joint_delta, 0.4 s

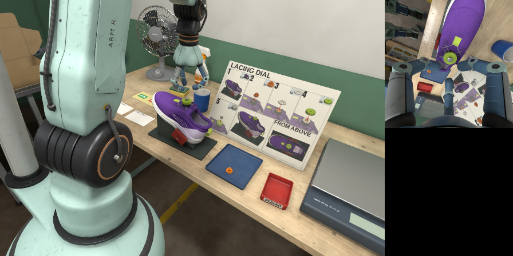R joints -14 9 112 -2 54 19, 406 98 234, 0 -1 -100, 100 -7 0, 36, tips 0 -26 132, 23 13 133, -22 13 133. Torso joints 306. Base. Camera -149 -314 572, 67 45 -59, 60 -80 6

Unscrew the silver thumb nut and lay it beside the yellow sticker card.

R500500505500494499498t500503500i498499500m502499500 B500500500
